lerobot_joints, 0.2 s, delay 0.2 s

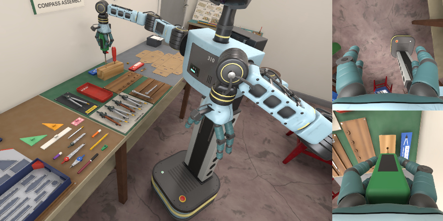R joints 98 99 -87 64 85 -98 34, 285 -710 224, 2 1 -100, 35 -94 0, 35, tips 19 -25 130, 19 26 131, -19 24 130, -19 -23 130. L joints 93 72 -63 121 107 -114 142, 369 288 332, 1 0 -100, 0 -100 0, 112, tips 19 66 131, 19 -66 131, -19 -66 131, -19 66 131. Torso joints 721. Base. Camera 732 516 731, -51 -60 -62, -81 57 11
{"right_j1.pos": 97.5, "right_j2.pos": 99.4, "right_j3.pos": -86.6, "right_j4.pos": 63.9, "right_j5.pos": 85.0, "right_j6.pos": -98.4, "right_j7.pos": 33.7, "right_grip.pos": 31, "right_thumb_x.pos": 19.1, "right_thumb_y.pos": -25.0, "right_thumb_z.pos": 129.9, "right_index_x.pos": 18.6, "right_index_y.pos": 26.2, "right_index_z.pos": 130.6, "right_middle_x.pos": -18.6, "right_middle_y.pos": 23.7, "right_middle_z.pos": 130.3, "right_ring_x.pos": -18.6, "right_ring_y.pos": -22.7, "right_ring_z.pos": 130.1, "left_j1.pos": 92.8, "left_j2.pos": 72.2, "left_j3.pos": -63.2, "left_j4.pos": 120.5, "left_j5.pos": 106.5, "left_j6.pos": -114.3, "left_j7.pos": 142.0, "left_grip.pos": 100, "left_thumb_x.pos": 18.6, "left_thumb_y.pos": 66.1, "left_thumb_z.pos": 131.1, "left_index_x.pos": 18.6, "left_index_y.pos": -66.4, "left_index_z.pos": 131.0, "left_middle_x.pos": -18.6, "left_middle_y.pos": -66.1, "left_middle_z.pos": 131.0, "left_ring_x.pos": -18.6, "left_ring_y.pos": 66.1, "left_ring_z.pos": 131.0, "t1.pos": 720.7, "forward.pos": 0.0, "left.pos": 0.0, "turn_left.pos": 0.0}

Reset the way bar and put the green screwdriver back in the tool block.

{"right_j1.pos": 96.9, "right_j2.pos": 99.4, "right_j3.pos": -87.8, "right_j4.pos": 64.2, "right_j5.pos": 86.0, "right_j6.pos": -96.8, "right_j7.pos": 34.1, "right_grip.pos": 18, "right_thumb_x.pos": 18.6, "right_thumb_y.pos": -0.2, "right_thumb_z.pos": 120.1, "right_index_x.pos": 18.6, "right_index_y.pos": -12.0, "right_index_z.pos": 112.5, "right_middle_x.pos": -16.6, "right_middle_y.pos": -12.0, "right_middle_z.pos": 112.4, "right_ring_x.pos": -18.6, "right_ring_y.pos": 12.1, "right_ring_z.pos": 112.2, "left_j1.pos": 92.8, "left_j2.pos": 72.3, "left_j3.pos": -63.2, "left_j4.pos": 120.6, "left_j5.pos": 106.5, "left_j6.pos": -114.3, "left_j7.pos": 142.0, "left_grip.pos": 100, "left_thumb_x.pos": 18.6, "left_thumb_y.pos": 66.1, "left_thumb_z.pos": 131.0, "left_index_x.pos": 18.6, "left_index_y.pos": -66.1, "left_index_z.pos": 131.0, "left_middle_x.pos": -18.6, "left_middle_y.pos": -66.1, "left_middle_z.pos": 131.0, "left_ring_x.pos": -18.6, "left_ring_y.pos": 66.1, "left_ring_z.pos": 131.0, "t1.pos": 720.8, "forward.pos": 0.0, "left.pos": 0.0, "turn_left.pos": 0.0}
